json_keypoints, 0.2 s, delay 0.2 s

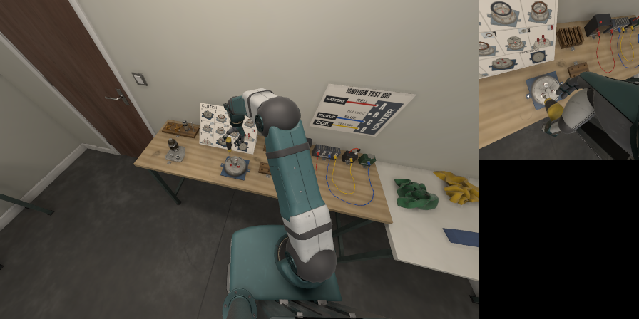R 605 236 275, -17 58 -80, 23 -77 -60, 66, tips 15 6 124, 24 87 125, 6 88 125. Base. Head 1 54. Camera 13 174 925, 59 1 -81, 2 -100 0
{"arm": {"points": [626.1, 166.8, 370.7, 595.5, 269.0, 300.8, 615.1, 202.8, 248.8], "thumb": [15.2, 5.9, 124.1], "index": [23.5, 86.9, 125.3], "middle": [6.3, 87.7, 125.1]}, "base": [0.0, 0.0, 0.000], "head": [0.017, 0.943]}

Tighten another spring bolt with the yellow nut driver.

{"arm": {"points": [672.8, 209.5, 370.0, 574.5, 251.7, 300.5, 638.0, 224.0, 248.1], "thumb": [14.9, 5.5, 124.3], "index": [23.5, 87.1, 125.3]}, "base": [-0.1, 0.0, 0.000], "head": [0.015, 0.941]}
